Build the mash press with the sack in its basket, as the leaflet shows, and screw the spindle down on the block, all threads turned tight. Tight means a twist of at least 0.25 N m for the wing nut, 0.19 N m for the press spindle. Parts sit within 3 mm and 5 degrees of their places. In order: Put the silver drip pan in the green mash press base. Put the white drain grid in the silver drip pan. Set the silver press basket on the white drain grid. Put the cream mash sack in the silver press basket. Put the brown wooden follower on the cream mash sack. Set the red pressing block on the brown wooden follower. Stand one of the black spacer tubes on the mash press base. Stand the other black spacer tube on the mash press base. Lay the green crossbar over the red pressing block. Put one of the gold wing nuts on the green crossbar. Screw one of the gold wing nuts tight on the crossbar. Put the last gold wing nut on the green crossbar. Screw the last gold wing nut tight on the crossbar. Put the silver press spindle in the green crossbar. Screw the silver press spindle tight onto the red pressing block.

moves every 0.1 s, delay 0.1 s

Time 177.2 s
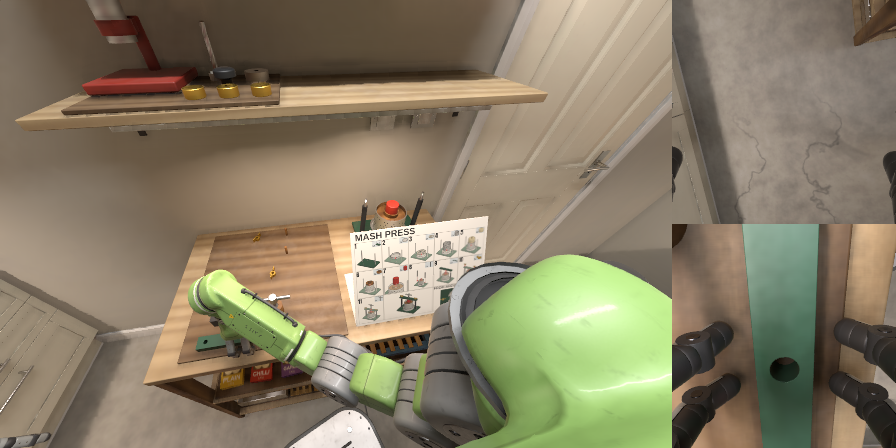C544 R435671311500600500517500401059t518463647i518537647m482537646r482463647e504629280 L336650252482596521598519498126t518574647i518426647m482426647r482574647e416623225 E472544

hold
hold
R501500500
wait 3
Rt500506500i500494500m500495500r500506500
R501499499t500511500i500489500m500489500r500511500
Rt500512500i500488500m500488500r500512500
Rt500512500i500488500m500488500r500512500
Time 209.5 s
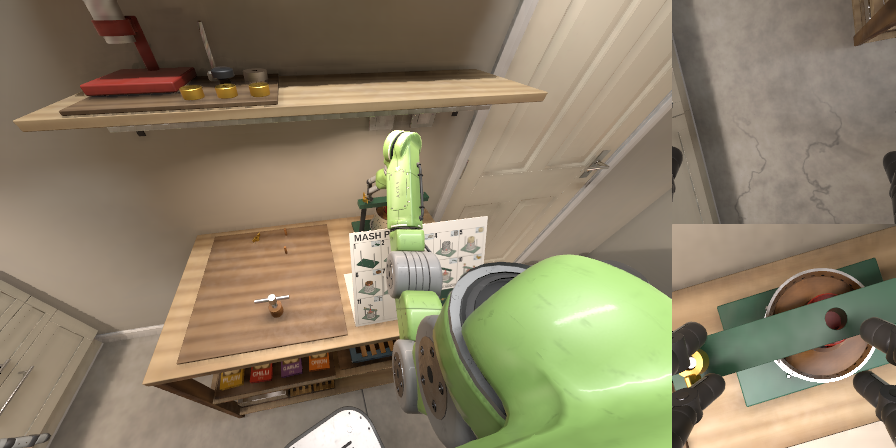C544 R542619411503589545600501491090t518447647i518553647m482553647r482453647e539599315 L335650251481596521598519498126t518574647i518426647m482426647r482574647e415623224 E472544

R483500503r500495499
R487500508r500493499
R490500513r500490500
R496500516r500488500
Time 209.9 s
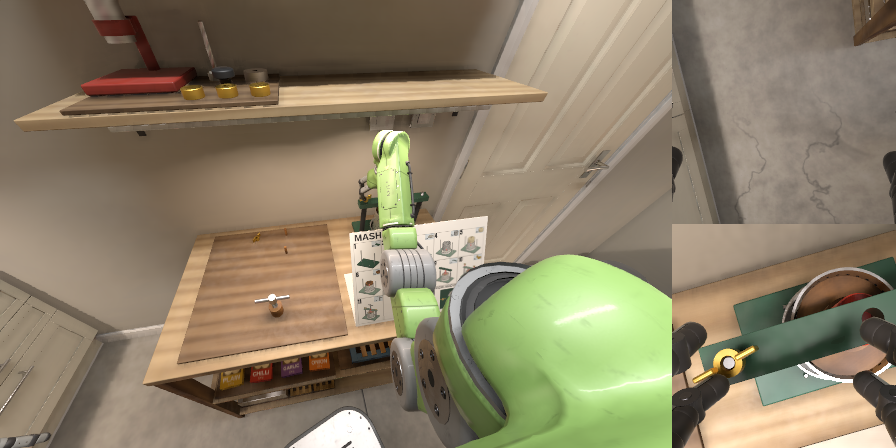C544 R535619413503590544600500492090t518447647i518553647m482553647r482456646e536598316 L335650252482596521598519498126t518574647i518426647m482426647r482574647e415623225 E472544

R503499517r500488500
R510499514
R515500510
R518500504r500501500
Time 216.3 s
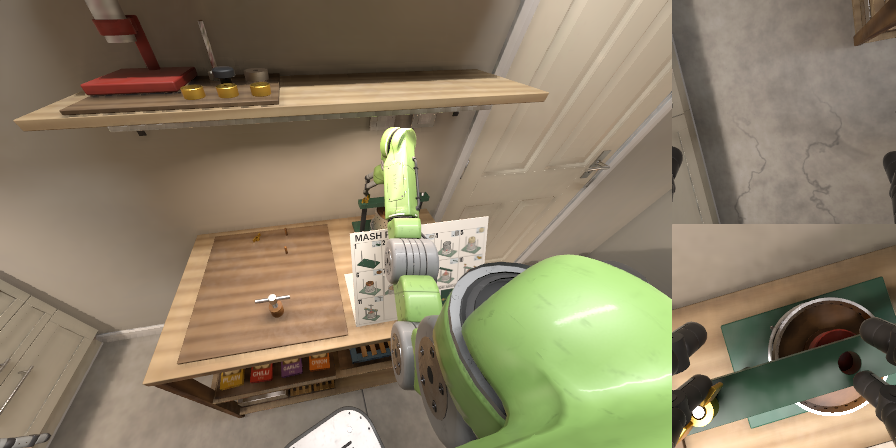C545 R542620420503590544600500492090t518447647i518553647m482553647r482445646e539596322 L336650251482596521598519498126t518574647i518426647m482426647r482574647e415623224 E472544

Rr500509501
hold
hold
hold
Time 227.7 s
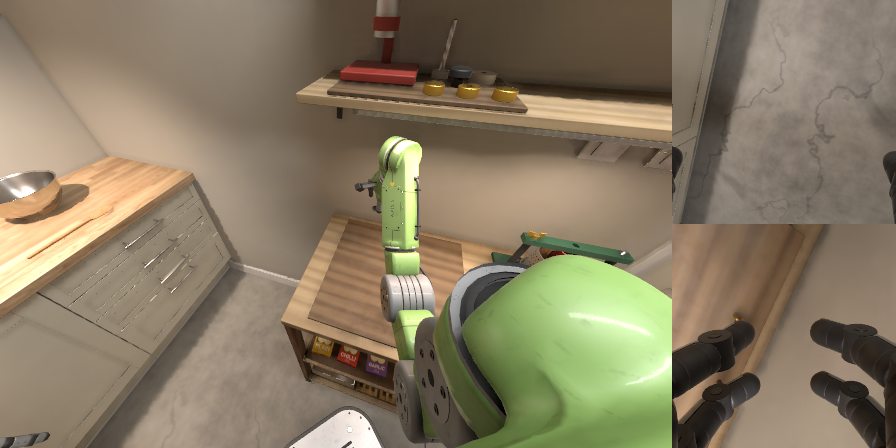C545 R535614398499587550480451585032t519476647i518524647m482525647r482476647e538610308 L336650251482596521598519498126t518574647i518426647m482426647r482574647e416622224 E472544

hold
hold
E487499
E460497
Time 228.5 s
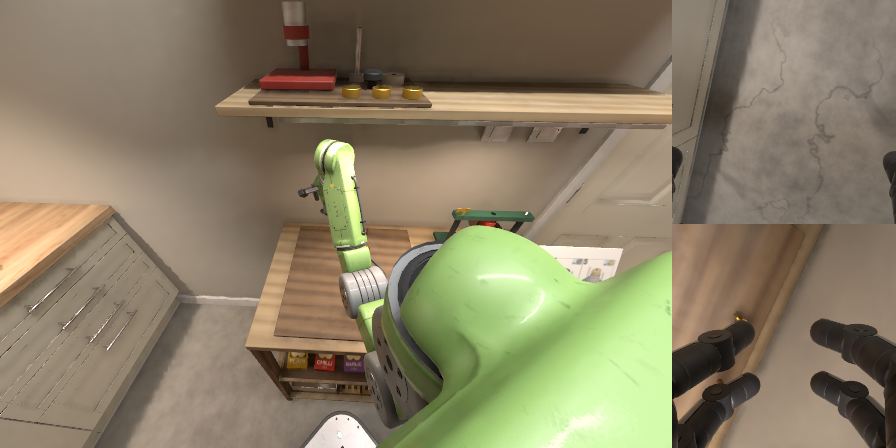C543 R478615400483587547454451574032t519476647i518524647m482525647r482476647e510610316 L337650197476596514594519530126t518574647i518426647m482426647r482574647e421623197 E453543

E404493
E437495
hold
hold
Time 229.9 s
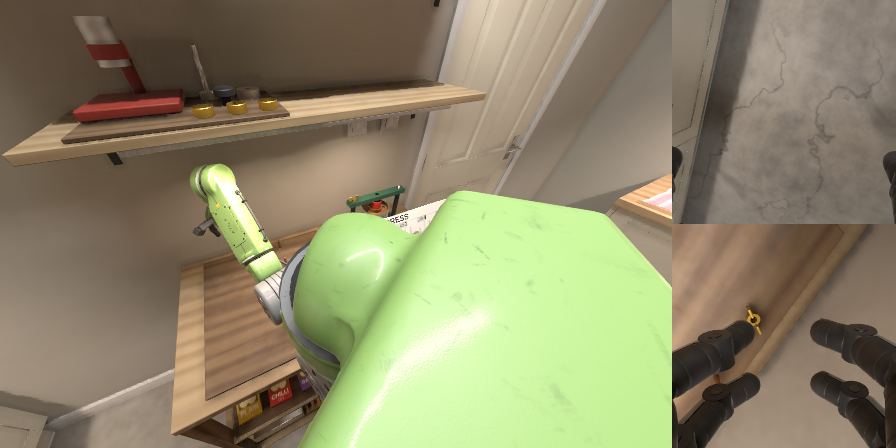C541 R412627385476593526413467537032t519476647i518524647m482525647r482476647e471608319 L365650133472596503573519565126t518574647i518426647m482426647r482574647e441624167 E429541

R500550532489484485500
R500548527489487487500
R501542517491490490500
R501533507494493494500
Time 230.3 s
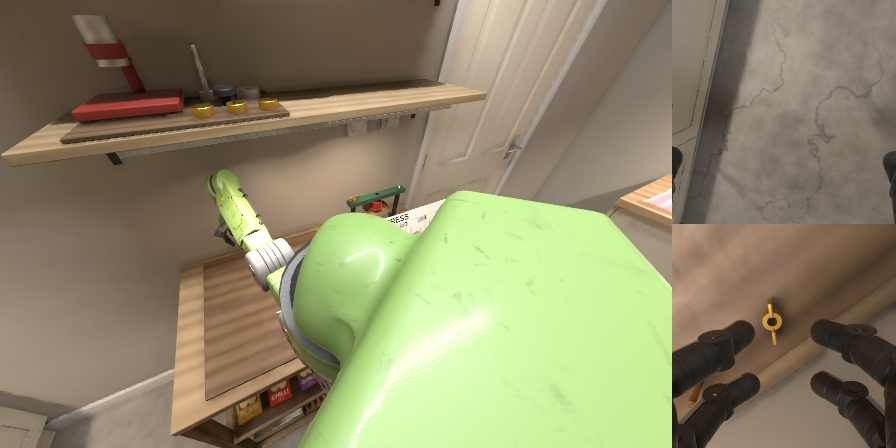C541 R412650398494600506402493518032t519476647i518524647m482525647r482476647e463599334 L365650133472596503573519565126t518574647i518426647m482426647r482574647e442624167 E429541

R501517502497496497500
hold
R502499499
hold
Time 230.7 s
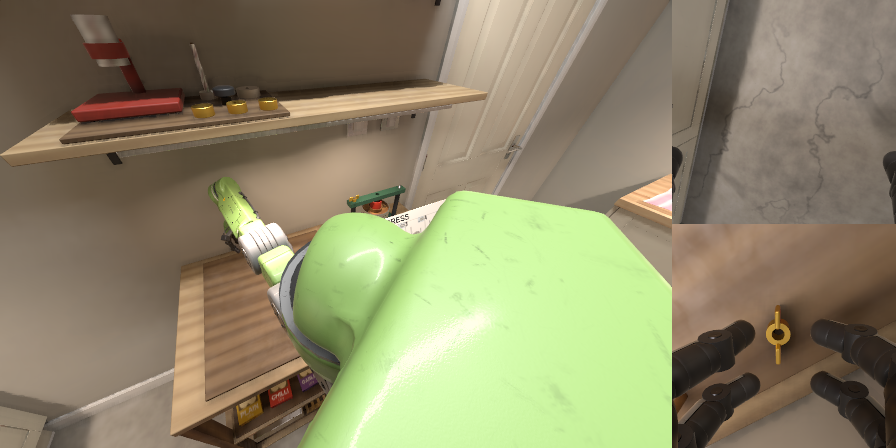C541 R412659400501600499401501511032t519476647i518524647m482525647r482476647e459595339 L365650133472596502573519565126t518574647i518426647m482426647r482574647e442624167 E429541

R501501499501501501500
R503509500501502501500
R505516500501502500500
R504518500501502500500
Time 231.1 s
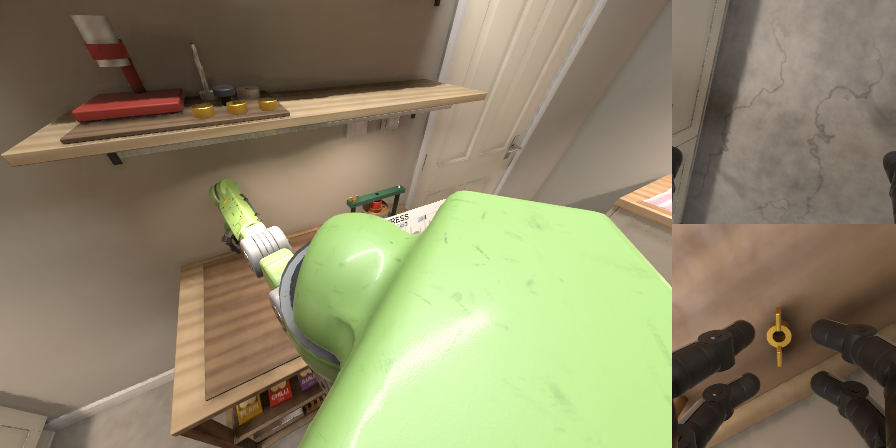C541 R413661400500600500401500513032t519476647i518524647m482525647r482476647e460597338 L365650133472596503573519565126t518574647i518426647m482426647r482574647e442624167 E429541

R502518499
R502514499
R501509499
R501505499
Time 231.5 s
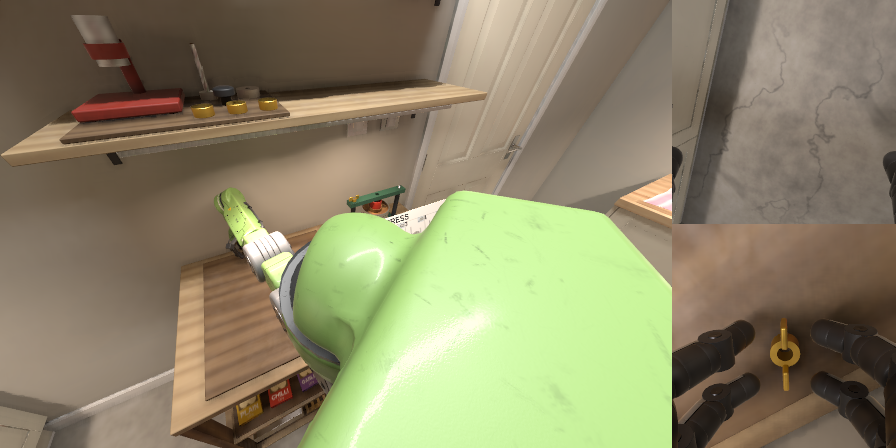C541 R414669400500600501401500515032t519476647i518524647m482525647r482476647e461601338 L365650133472596502573519565126t518574647i518426647m482426647r482574647e442624167 E429541

hold
hold
hold
Rt500506500i500495500m500495500r500505500
hold
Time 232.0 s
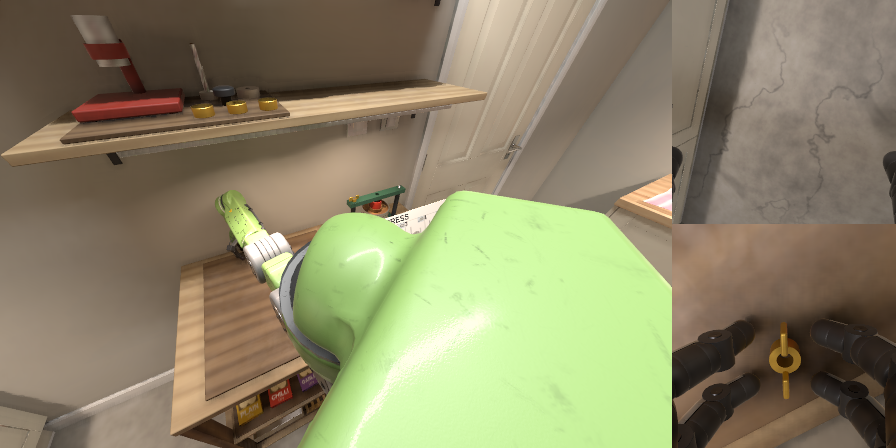C541 R414670400500600501401500515032t519476647i518524647m482524647r482476647e461602338 L365650133472596503573519565126t518574647i518426647m482426647r482574647e442624167 E429541

Rt500506500i500495500m500495500r500505500
Rt500506500i500495500m500495500r500505500
Rt500506500i500495500m500495500r500505500
Rt500506500i500495500m500495500r500505500
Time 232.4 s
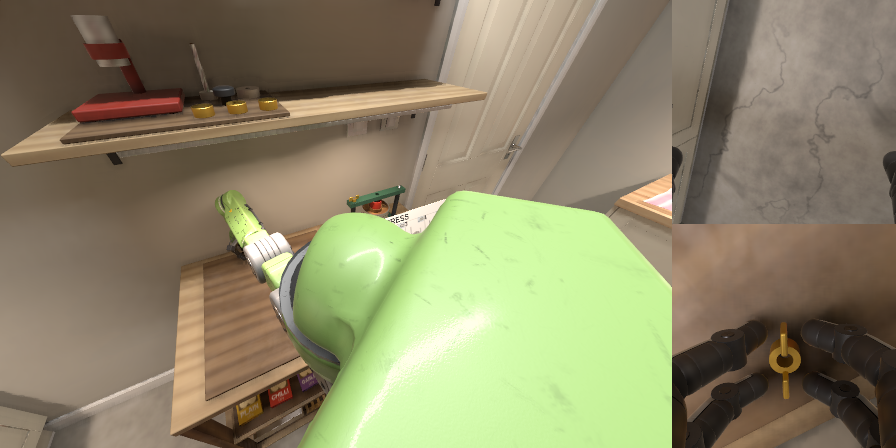C541 R414670400500600501401500515017t519484647i518517647m482518647r482482647e461602338 L365650133472596503573519565126t518574647i518426647m482426647r482574647e442624167 E429541

Rt500506500i500495500m500495500r500505500
Rt500506500i500495500m500495500r500505500
Rt500506500i500495500m500495500r500505500
Rt500505500i500495500m500495500r500506500
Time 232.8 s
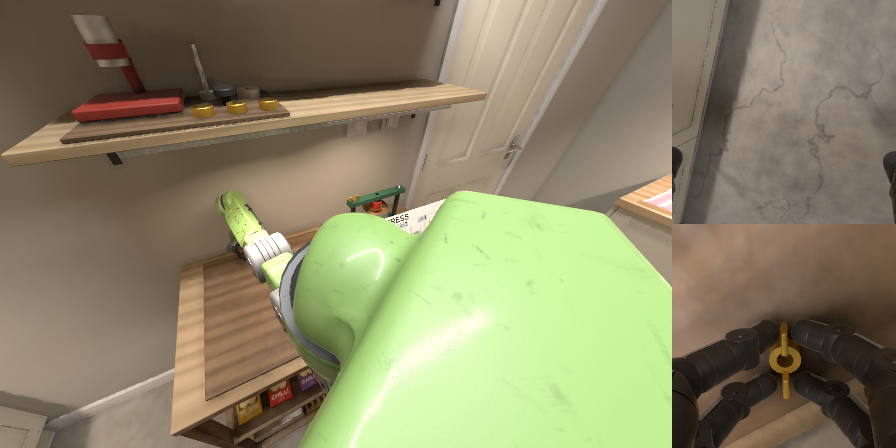C541 R414670400500600501401500515004t519492647i518512647m482513647r482488647e461602338 L365650133472596503573519565126t518574647i518426647m482426647r482574647e442624167 E429541

Rt500501500i500498500m500495500r500506500
Rt500501499i500500499m500495500r500506500
Rt500504499i500497499m500498499r500502499
Rt500515493i500480491m500482491r500518491
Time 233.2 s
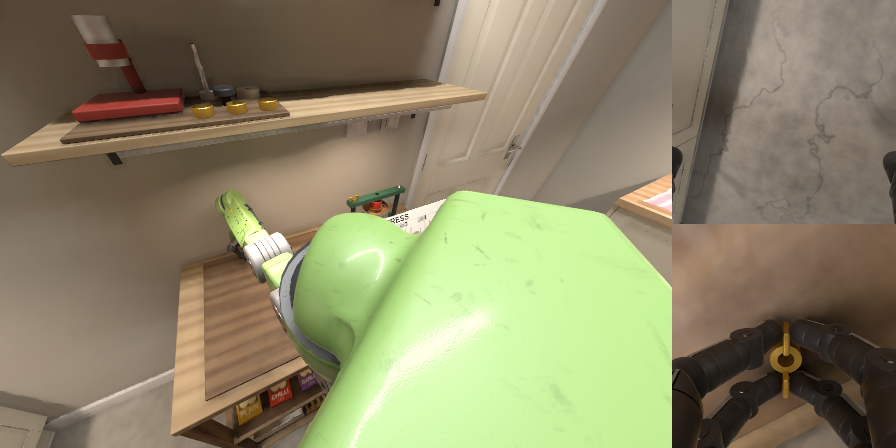C541 R414670400500600501401500515002t519493647i518511647m482509648r482492648e461602338 L365650133472596503573519565126t518574647i518426647m482426647r482574647e442624167 E429541

Rt500525485i500466479m500468478r500532478
Rt500531479i500457469m500459469r500541468
Rm500460470r500539469
Rt500529480m500461471r500539470
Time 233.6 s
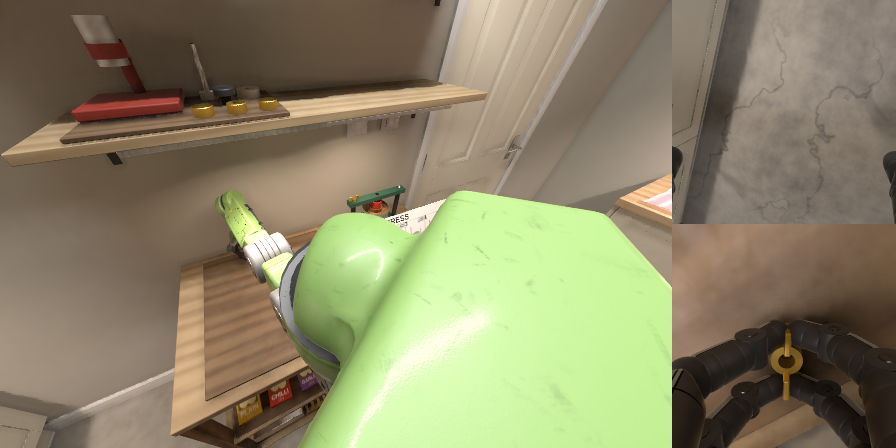C541 R414670400500600501401500515000t519496646i518509646m482507646r482494646e461602338 L365650133472596502573519565126t518574647i518426647m482426647r482574647e442624167 E429541

R501494500500499500500r500538471
R501486500500498501500
R501480499501491501500
R501478497503480501500e503495494 Le499501500
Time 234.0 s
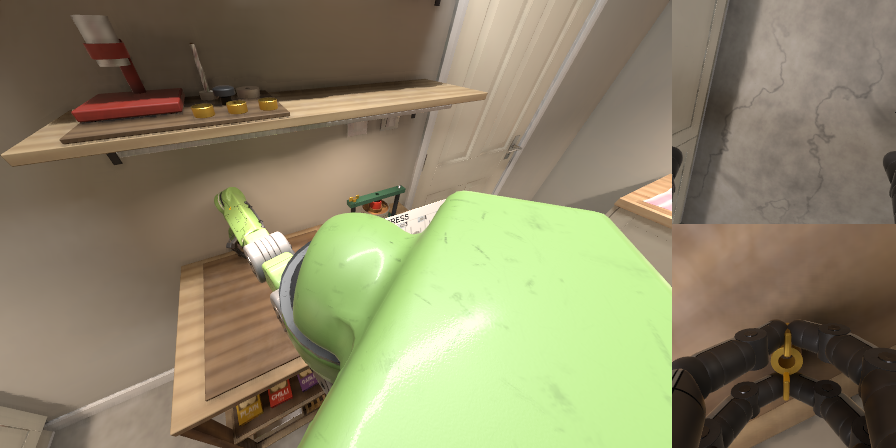C541 R414666400499600501401499511000t519496646i518509646m482507646r482494646e461601338 L365650133472596502573519565126t518574647i518426647m482426647r482574647e442624167 E429541

R501475495504469502500
R501473493505460502500
R501473492506455501500
R501474492507454500500
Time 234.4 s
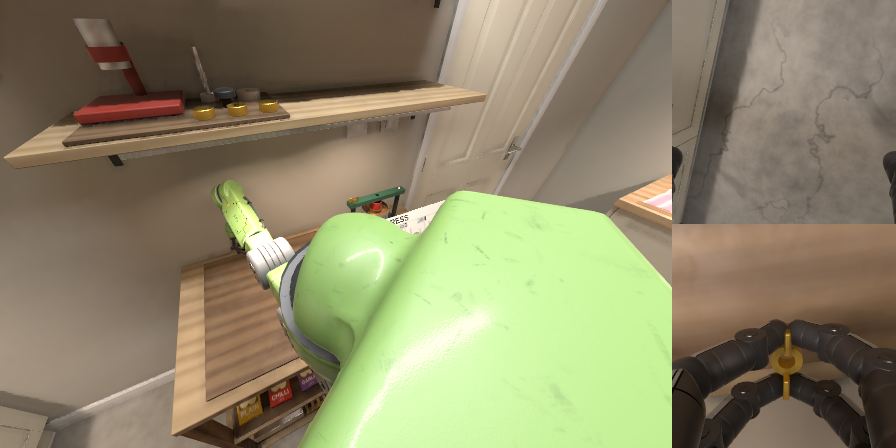C541 R413657398494600507408497461000t519496646i518509646m482507646r482494646e464601334 L365651133472596502573519565126t518574647i518426647m482426647r482574647e442625167 E429541

R501475492507454499500
R500476491507453498500
R500476491507453497500
R501476491507453496500
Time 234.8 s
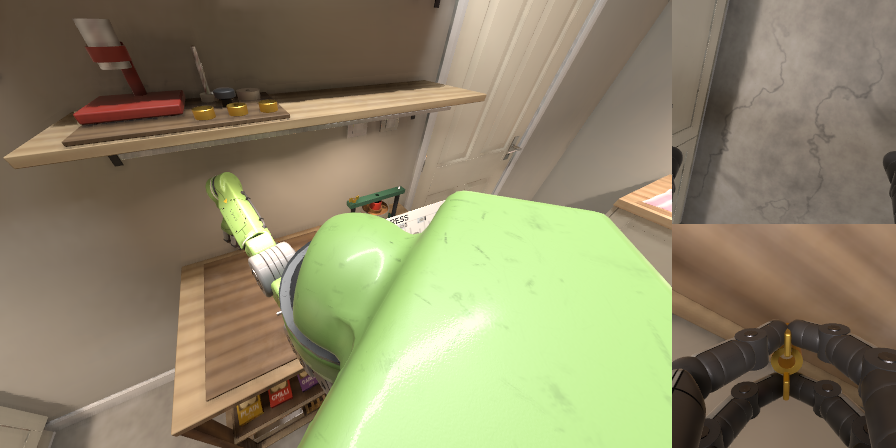C541 R413646395489599512456506410000t519496646i518509646m482507646r482494646e467600329 L365651133472596502573519565126t518574647i518426647m482426647r482574647e442625167 E429541

R501476490507453496500
R501477490508454496500
R502477489509454496500
R503478488510454496500
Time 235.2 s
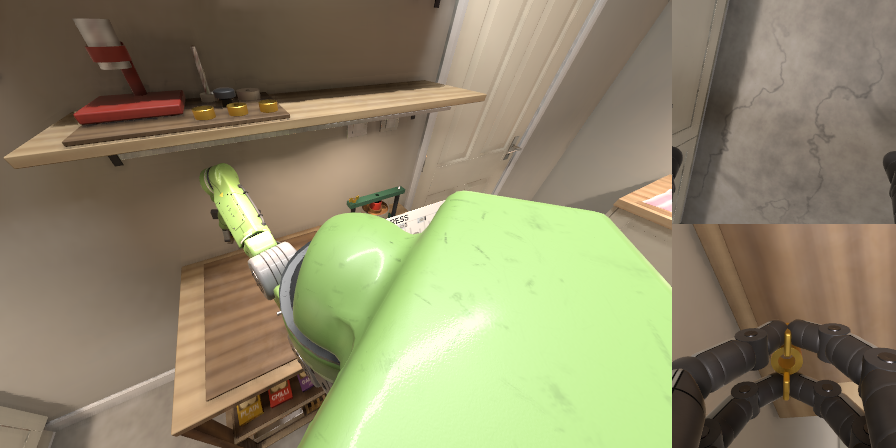C541 R413636391485598515525519405000t519496646i518509646m482507646r482494646e469596324 L365651133473596502573519565126t518574647i518426647m482426647r482574647e442625167 E429541

R504479488511455496500
R504480488513456496500
R504482487515457495500e508511486 Le499499500
R505484487517458495500e507522487 Le499498500
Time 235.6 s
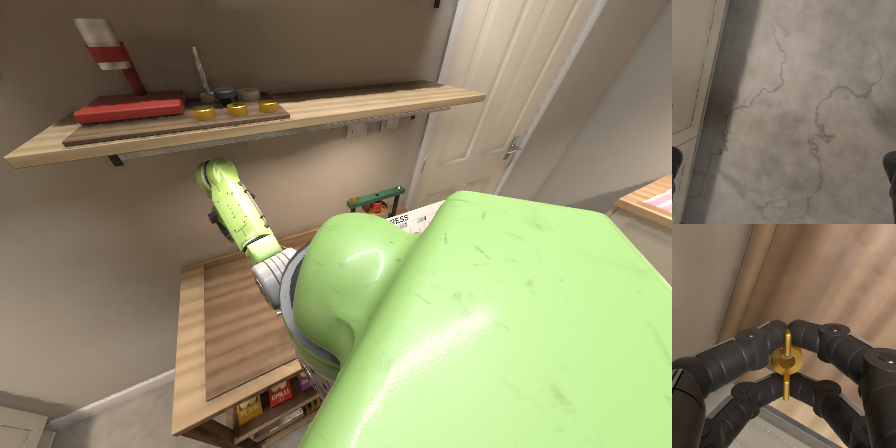C541 R414626386479595521579530447000t519496646i518509646m482507646r482494646e473594318 L365651133472596502573519565126t518574647i518426647m482426647r482574647e442625167 E429541

R504486488518459495500
R504488490519462494500
R504491492518467494500
R503495495515474495500
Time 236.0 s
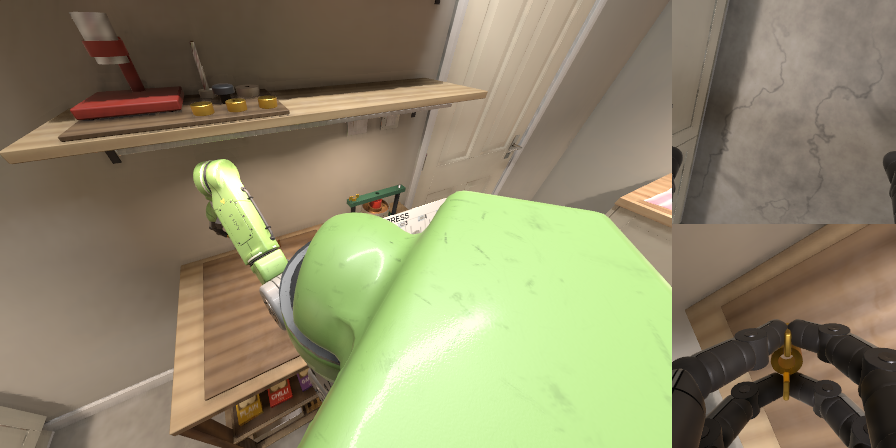C541 R415619381470590533595528510000t519496646i518509646m482507646r482494646e478599311 L365649133473596502573519565126t518574647i518426647m482426647r482574647e442623167 E429541

R502498498510483496500
R501499500504493498500
Re493519508
R501500500500500500500
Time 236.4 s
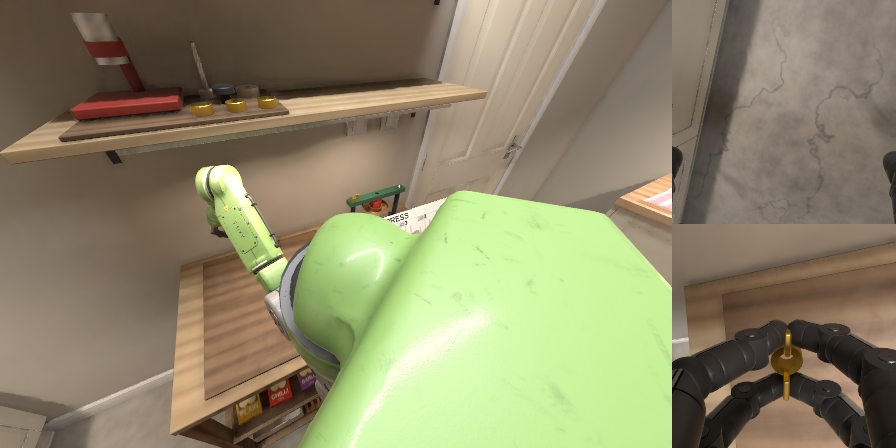C541 R415618381467587537592521533000t519496646i518509646m482507646r482494646e481601307 L365649133472596503573519565126t518574647i518426647m482426647r482574647e441623167 E429541

hold
hold
B499499500
B495495499
B488490498
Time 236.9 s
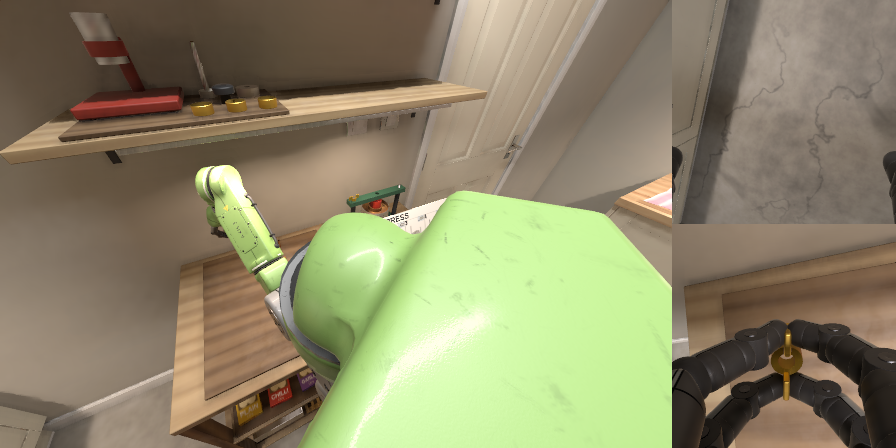C541 R416618381467587537592521533000t519496646i518509646m482507646r482494646e481601307 L365650133473596503573519565126t518574647i518426647m482426647r482574647e442623167 E429541

B481485497
B476479495
B470474494
B465470493
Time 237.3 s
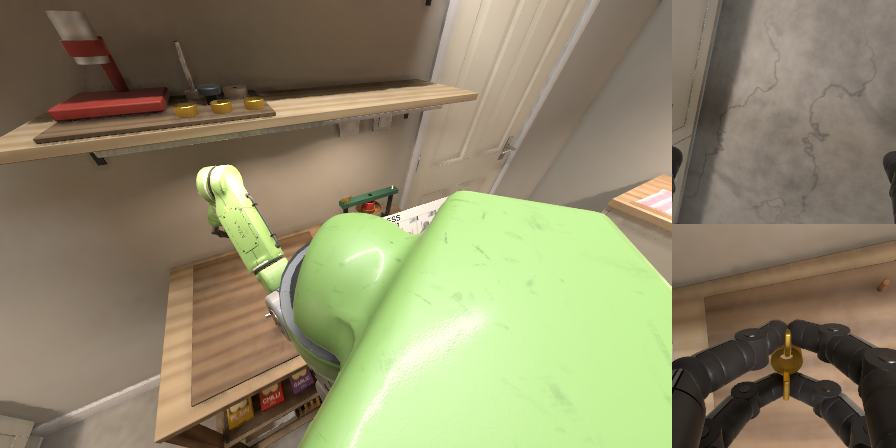C541 R417618381467587537592521533000t519496646i518509646m482507646r482494646e483601308 L366650133473596503574519565126t518574647i518426647m482426647r482574647e443623168 E429541

B461467492
B457464492
B453461491
B450458491
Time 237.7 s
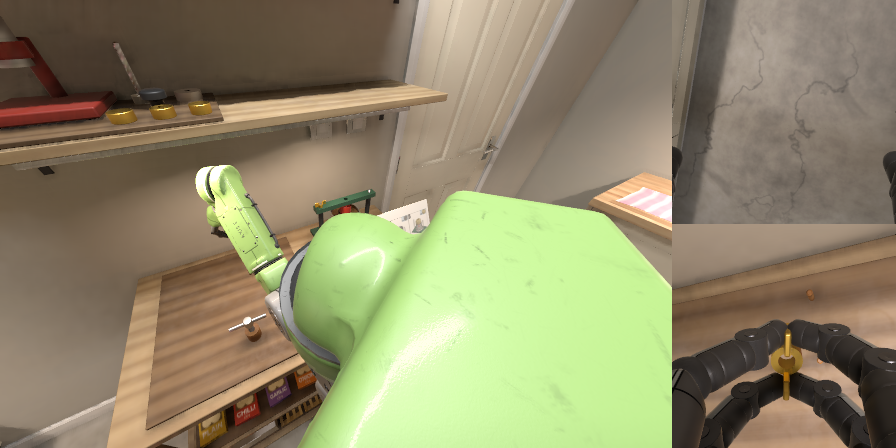C541 R416618380467587537592521533000t519496646i518509646m482507646r482494646e482601307 L365650133473596503573519565126t518574647i518426647m482426647r482574647e442623167 E429541

B448456490
B447455490
B447455490
B447455490
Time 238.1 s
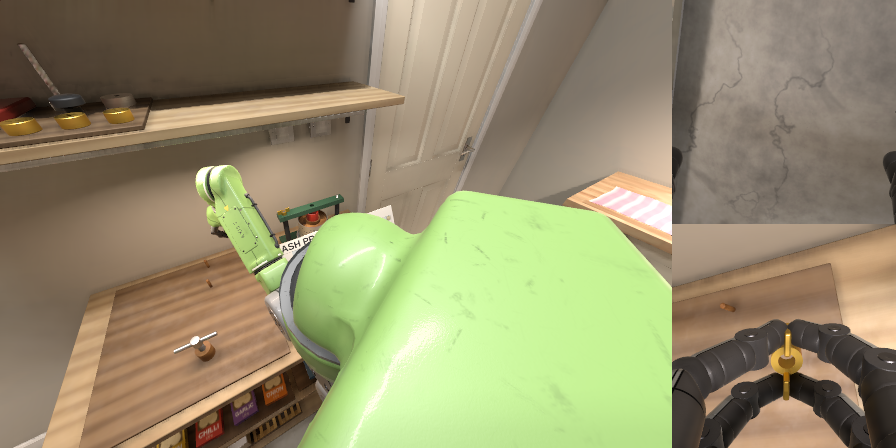C541 R416618380467587537592521533000t519496646i518509646m482507646r482494646e481601307 L365649133472596503573519565126t518574647i518426647m482426647r482574647e442623167 E429541

B448456490
B450458490
B452460490
B455462491
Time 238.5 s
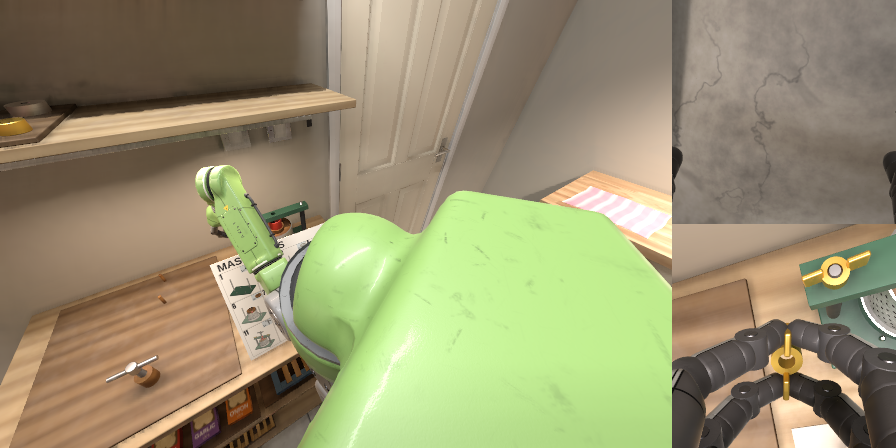C541 R415618380467587537592521533000t519496646i518509646m482507646r482494646e480601307 L365649133472596502573519565126t518574647i518426647m482426647r482574647e441623167 E429541

B459466493
B463469493
B469473494
B474478495
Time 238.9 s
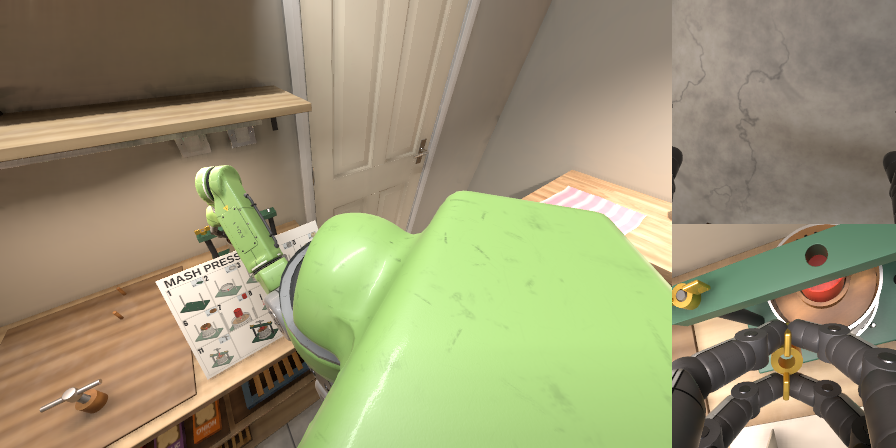C541 R415618380467587537592521533000t519496646i518509646m482507646r482494646e480601307 L364649133472596502573520565126t518574647i518426647m482426647r482574647e440623167 E429541

B479483496
B486488497
B492493499
hold
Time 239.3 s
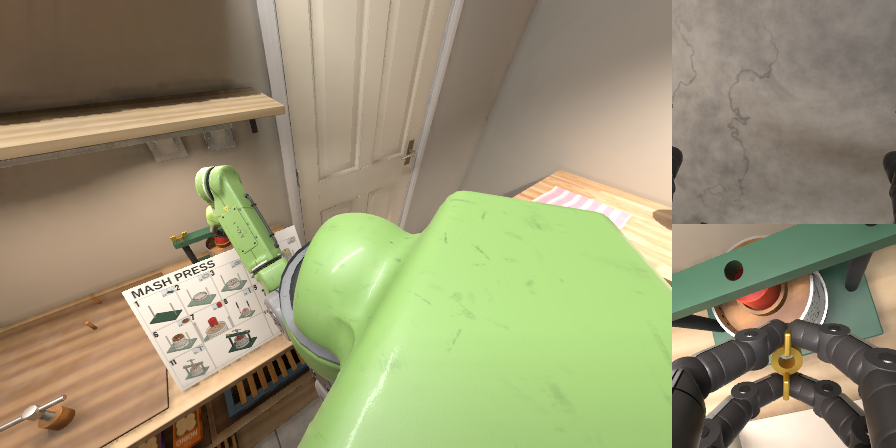C541 R415618380467587537592521533000t519496646i518509646m482507646r482494646e479601307 L364649133472596502573520565126t518574647i518426647m482426647r482574647e440623167 E429541

hold
hold
Rt499528481i500458469
hold
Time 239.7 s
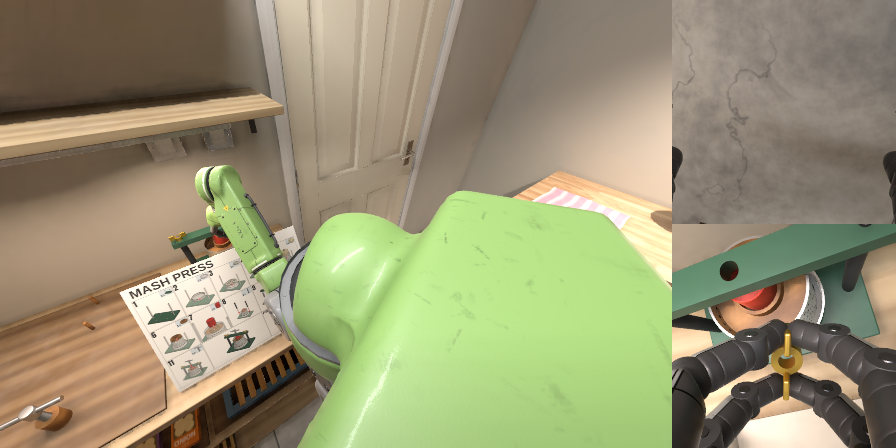C541 R415618381467587537592521533000t519496646i518509646m482507646r482494646e481601307 L365650133473596503573519565126t518574647i518426647m482426647r482574647e442623167 E429541

hold
hold
hold
hold
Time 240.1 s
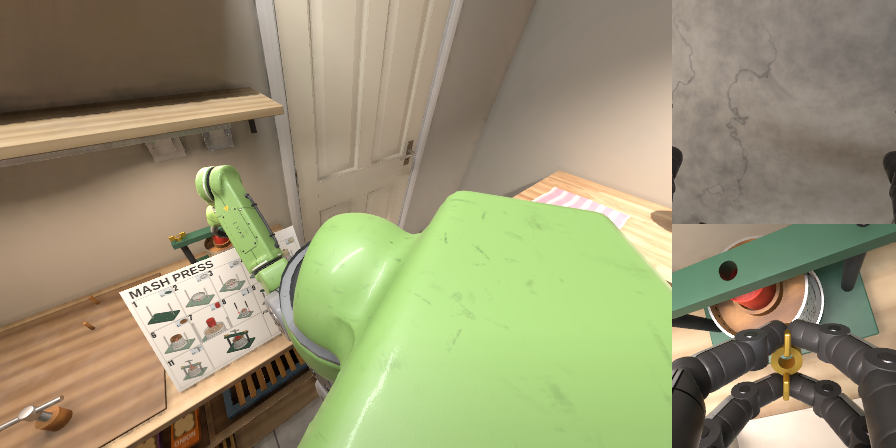C541 R415618380467587537592521533000t518496646i518509646m482508646r482494646e481601307 L365649133472596503573519565126t518574647i518426647m482426647r482574647e441623167 E429541

E505500
E525499
E556498
E590497
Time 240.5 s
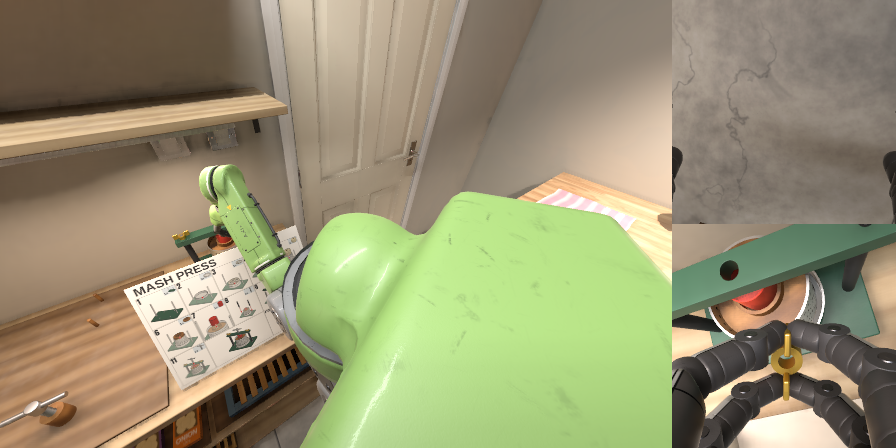C541 R420618383468587538593521530000t518496646i518509646m482507646r482494646e483601308 L362650137473596503575519563126t518574647i518426647m482426647r482574647e440623169 E431541

E616496
E629495
E627495
E609496
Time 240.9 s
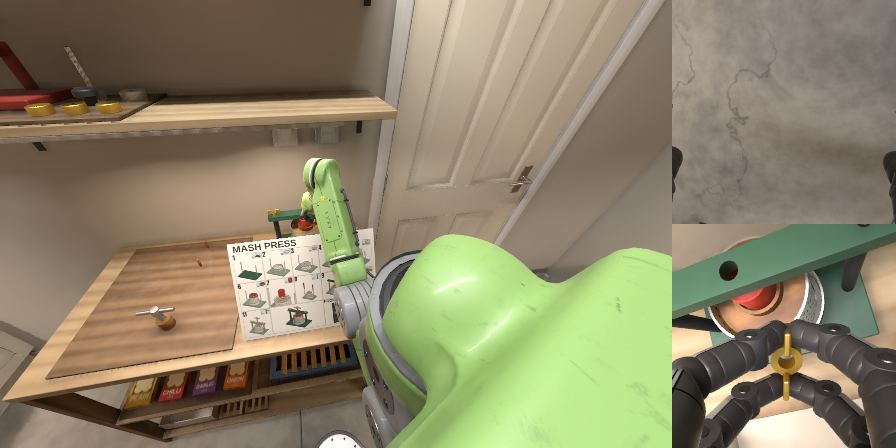C540 R494618402488587548597521487000t518496646i518509646m482508646r482494646e519602307 L336650206477596515595519524126t518574647i518426647m482426647r482574647e420623201 E456540

E578497
hold
hold
hold
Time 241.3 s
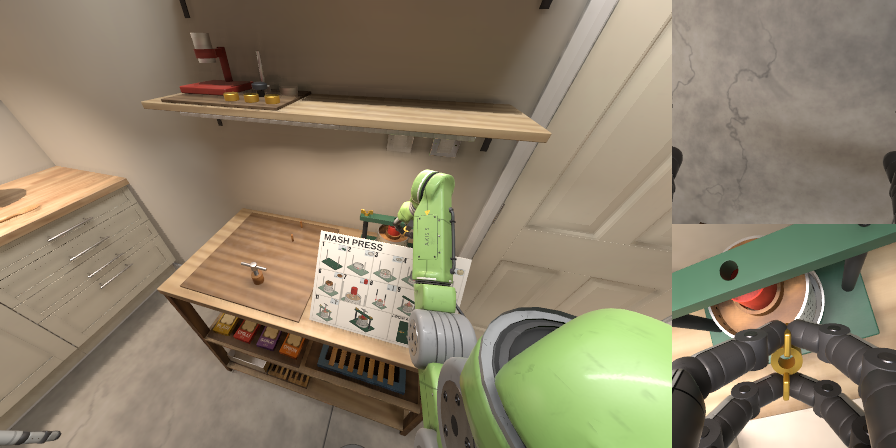C540 R561619391507587549584521451000t518496646i518509646m482508646r482494646e547602294 L339650270484596523597519486126t518574647i518426647m482426647r482574647e415623234 E479539

hold
hold
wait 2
R500498502494494499500e502495515
R498499505488488498500
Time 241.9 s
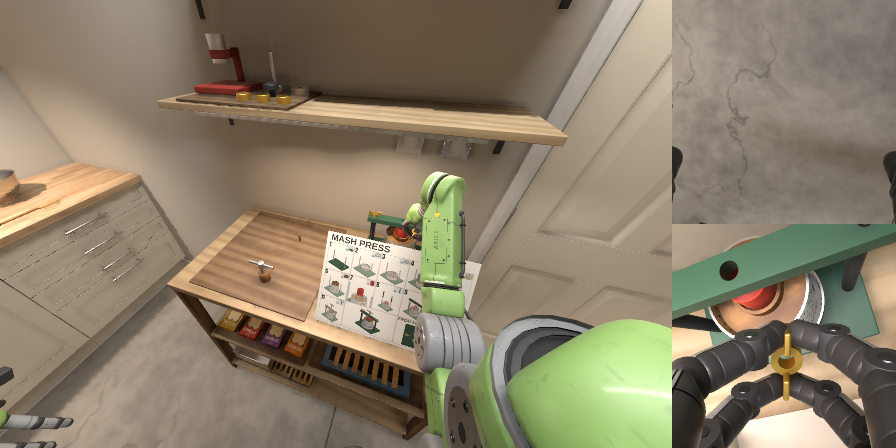C539 R564619390508587549583521449000t518496646i518509646m482508646r482494646e548602293 L340650274485596523597519484126t518574647i518426647m482426647r482574647e415623235 E480539

R498502508485483499500e506482532
R498506509483480500500e508482536
R499506510485481501500
R500504512487482502500
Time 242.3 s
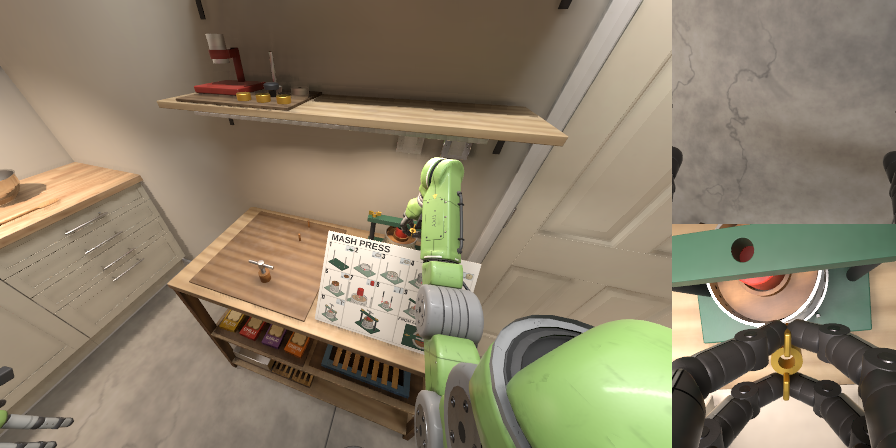C539 R563621393500596529594510467000t518496646i518509646m482507646r482494646e551595306 L340650274485596523597519484126t518574647i518426647m482426647r482574647e415623235 E480539

R500497518488484501500
R499489525489486499500e504463544 Le500501501
R501488523489487498500e503466542 Le499502501
R506491517490489498500e503470534 Le499502501
